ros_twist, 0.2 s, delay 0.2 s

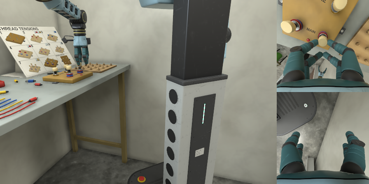R 134 -260 528, 22 -1 -98, 88 -42 20, 112, tips 19 -66 131, 19 66 131, -19 66 131, -19 -66 131. L 361 351 919, 0 0 -100, 94 -35 0, 20, tips 18 18 131, 19 -18 131, -19 -7 128, -19 7 128. Base. Camera -653 503 1076, 86 -40 -31, -42 -91 -1

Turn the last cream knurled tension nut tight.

right_twist: {linear: {x: 0.000, y: 0.000, z: 0.000}, angular: {x: 0.00, y: 0.00, z: 0.00}}
right_gripper: {position: 0.112}
right_thumb: {thumb_x: 0.000, thumb_y: 0.000, thumb_z: 0.000}
right_index: {index_x: 0.000, index_y: 0.000, index_z: 0.000}
right_middle: {middle_x: 0.000, middle_y: 0.000, middle_z: 0.000}
right_ring: {ring_x: 0.000, ring_y: 0.000, ring_z: 0.000}
left_twist: {linear: {x: 0.027, y: -0.003, z: 0.001}, angular: {x: 0.00, y: 0.00, z: 1.57}}
left_gripper: {position: 0.026}
left_thumb: {thumb_x: -0.001, thumb_y: 0.025, thumb_z: 0.004}
left_index: {index_x: 0.000, index_y: -0.024, index_z: 0.005}
left_middle: {middle_x: 0.000, middle_y: -0.013, middle_z: -0.001}
left_ring: {ring_x: 0.000, ring_y: 0.013, ring_z: -0.001}
cmd_vel: {linear: {x: 0.000, y: 0.000}, angular: {z: 0.00}}
